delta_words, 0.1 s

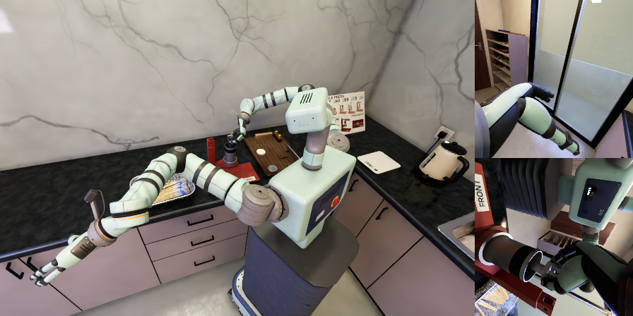R -1 652 917, -75 59 -30, 40 5 -91, 17, tips 12 23 104, 18 53 105, 3 53 105. L -393 522 250, -80 57 18, 22 0 97, 81, tips 13 10 103, 18 -89 104, 3 -90 105. Base. Camera 918, 3 64 77, 100 -5 0

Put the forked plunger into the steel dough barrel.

R up 1 tipaway 0 close 13t500499500i500501500m500501500 L right 0 tipaway 0 B500500500
